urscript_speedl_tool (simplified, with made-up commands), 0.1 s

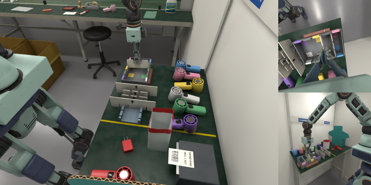R -13 468 712, 7 100 -1, 17 0 99, 2. Base. Camera 1362, -1 71 71, 100 1 0

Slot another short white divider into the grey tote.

speedl(in_tool([-0.013, 0.001, 0.090, -0.02, 0.30, 0.00]), a=5)
rq_move(255)
set_base([0.000, 0.000, 0.00])
